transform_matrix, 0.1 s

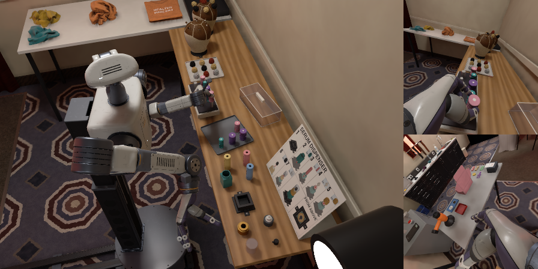R 344 -495 433, 61 -61 -51, -79 -46 -41, 96, tips 15 -12 123, 21 106 124, 4 106 125, -13 107 122, -28 104 102. L 407 501 149, 60 41 -68, 57 -82 0, 14, tips 15 -26 124, 15 -66 125, 7 -45 63, -10 -43 55, -22 -42 51. Base. Camera 375 -999 1439, -1 68 -74, 100 -3 -5
right matrix: -0.012 -0.790 0.612 0.344 -0.651 -0.459 -0.605 -0.495 0.759 -0.406 -0.509 0.433; gripper: 0.096; thumb: 0.015 -0.012 0.123; index: 0.021 0.106 0.124; middle: 0.004 0.106 0.125; ring: -0.013 0.107 0.122; little: -0.028 0.104 0.102
left matrix: 0.563 0.565 0.603 0.407 0.385 -0.825 0.414 0.501 0.731 -0.001 -0.682 0.149; gripper: 0.014; thumb: 0.015 -0.026 0.124; index: 0.015 -0.066 0.125; middle: 0.007 -0.045 0.063; ring: -0.010 -0.043 0.055; little: -0.022 -0.042 0.051
base: 0.000 0.000 0.000

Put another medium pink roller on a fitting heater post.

right matrix: -0.012 -0.790 0.613 0.344 -0.651 -0.459 -0.605 -0.495 0.759 -0.406 -0.508 0.433
left matrix: 0.564 0.565 0.603 0.407 0.385 -0.825 0.414 0.501 0.731 -0.001 -0.682 0.134; gripper: 0.000; thumb: 0.016 -0.040 0.121; index: 0.017 -0.053 0.122; ring: -0.010 -0.043 0.056; little: -0.021 -0.041 0.052
base: 0.000 0.000 -0.001
